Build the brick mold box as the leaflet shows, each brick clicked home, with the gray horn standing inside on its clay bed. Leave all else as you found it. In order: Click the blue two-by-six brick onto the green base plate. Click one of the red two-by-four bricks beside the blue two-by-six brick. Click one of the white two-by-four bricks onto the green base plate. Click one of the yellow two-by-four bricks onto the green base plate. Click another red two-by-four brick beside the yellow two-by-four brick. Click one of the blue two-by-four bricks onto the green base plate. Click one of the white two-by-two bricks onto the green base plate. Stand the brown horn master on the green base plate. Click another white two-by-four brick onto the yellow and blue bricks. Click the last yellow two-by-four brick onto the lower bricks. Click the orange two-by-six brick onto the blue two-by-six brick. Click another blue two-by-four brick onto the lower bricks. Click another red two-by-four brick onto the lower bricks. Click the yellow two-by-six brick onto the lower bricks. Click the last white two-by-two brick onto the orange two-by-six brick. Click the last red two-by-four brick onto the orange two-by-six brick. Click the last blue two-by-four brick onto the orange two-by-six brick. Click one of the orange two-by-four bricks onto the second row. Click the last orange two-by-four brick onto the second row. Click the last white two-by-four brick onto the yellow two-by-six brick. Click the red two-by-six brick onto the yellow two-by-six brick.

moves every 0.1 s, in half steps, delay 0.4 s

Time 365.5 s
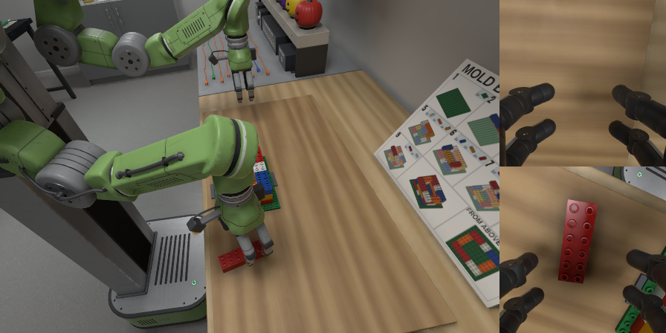C546 R486622316500600500450499587077t518454646i518546646m482546647r482455646e414581330 L485610441500600500484500599049t519533646i518467647m482467647r482533646e411569433

hold
hold
R500524502t500505500i500494500m500494500r500506500 L502498500
R500546502t500511500i500488500m500489500r500512500 L504498499
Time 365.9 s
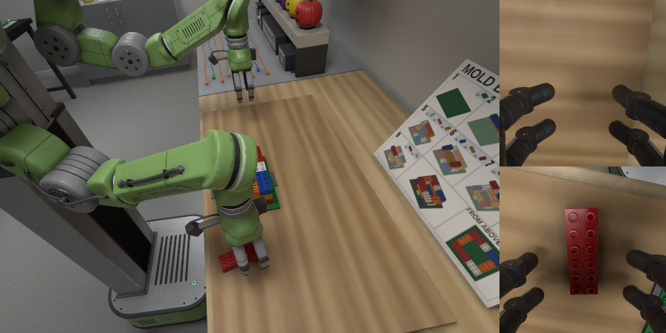C546 R486625314500600500464500593077t518454646i518546646m482546647r482455646e413584329 L485610441500600500484500599049t519533646i518467647m482467647r482533646e411569432

R499538502t500512500i500488500m500488500r500512500 L504500499
R498514500500500500500t500512500i500488500m500488500r500512500
Rt500511500i500488500m500488500r500512500
Rt500511500i500488500m500488500r500512500
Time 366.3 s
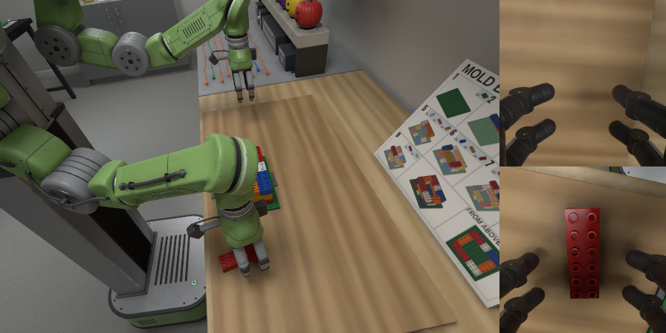C546 R486629314500600500463500593072t518456646i518544646m482544647r482457646e413585329 L485609441500600500484500599049t519533646i518467647m482467647r482533646e411569432

Rt500511500i500488500m500488500r500512500
Rt500503499i500495499m500495499r500505499
Rt500514496i500479493m500479493r500521493
Rt500526489i500464482m500463481r500537481
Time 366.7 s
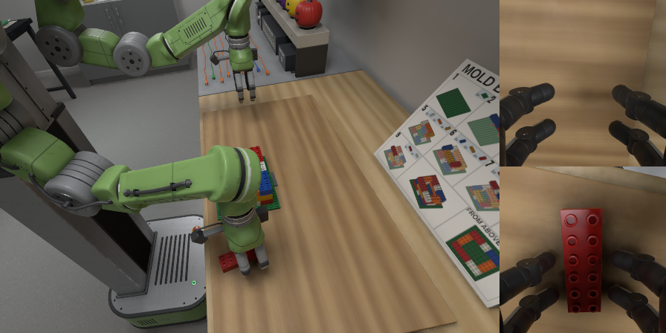C546 R486632314500600500464500593042t518471646i518529646m482529647r482471646e413587329 L486610440500600500484500599049t519533646i518467647m482467647r482533646e412569433

Rt500534482i500455472m500454471r500546471
L498498500
hold
hold
